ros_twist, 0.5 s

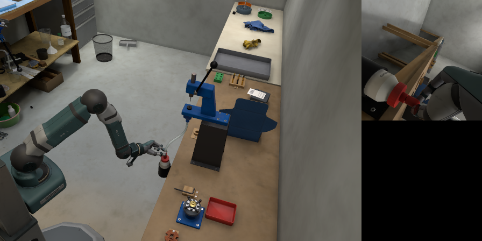R 600 -279 33, 41 -83 -37, 90 44 0, 0, tips 15 38 124, 15 61 125, 6 45 63. Base. Camera -254 -847 1169, 65 38 -66, 56 -82 9

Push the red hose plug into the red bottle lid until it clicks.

twist: {linear: {x: -0.003, y: -0.002, z: -0.017}, angular: {x: 0.00, y: 0.00, z: 0.00}}
gripper: {position: 0.000}
thumb: {thumb_x: 0.000, thumb_y: 0.002, thumb_z: 0.000}
index: {index_x: 0.000, index_y: 0.000, index_z: 0.000}
middle: {middle_x: 0.000, middle_y: 0.000, middle_z: 0.000}
cmd_vel: {linear: {x: 0.000, y: 0.000}, angular: {z: 0.000}}
